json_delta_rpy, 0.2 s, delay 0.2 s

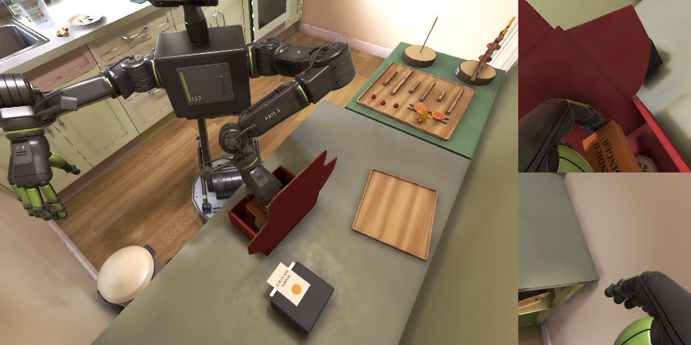R 489 -315 1055, 0 0 -100, 100 0 0, 96, tips 15 -12 123, 21 106 124, 4 106 125, -13 107 122, -28 104 102. L 510 122 893, 1 0 -100, -79 -61 -1, 78, tips 15 -1 124, 24 -95 126, 6 -95 125, -10 -41 57, -22 -41 52. Base. Camera 851 100 1534, -59 4 -81, 13 99 -4

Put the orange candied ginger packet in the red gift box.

{"left": {"position": {"x": 0.8, "y": 0.0, "z": -24.2}, "rotation": {"roll": 0.0, "pitch": 0.0, "yaw": 0.2}, "grip": 0.67}}
